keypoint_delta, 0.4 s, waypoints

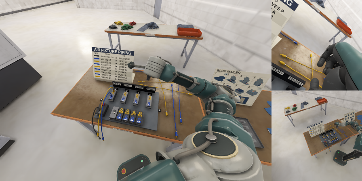R 82 388 447, 1 97 23, 19 -23 95, 15, tips 17 26 106, 17 68 108, 6 44 74, -10 40 66, -21 39 59. Base. Head -23 50. Camera 1561, 0 77 63, 100 0 0

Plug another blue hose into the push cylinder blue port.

R517476491527498505525498496t500500500i500501499m500500500r500500500l500500500 B500500500 E500499
